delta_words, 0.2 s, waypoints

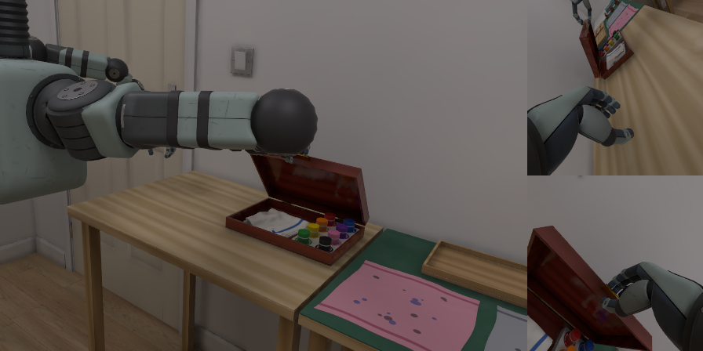R 97 254 1000, 37 76 54, 42 -65 63, 19, tips 13 24 104, 17 56 105, 3 55 105, -10 56 102. L -291 338 1232, 0 100 0, -96 0 26, 40, tips 12 -13 104, 17 -66 105, 3 -66 105, -11 -66 102. Base. Camera 470, 2 30 95, 100 -8 0

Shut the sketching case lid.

R left 13 down 18 near 18 tipaway 6 tipright 4 close 1t500500500i500500500m500500500r500500500 L up 1 tipaway 0 close 1t500500500i500499500m500500500r500500500 B500500500
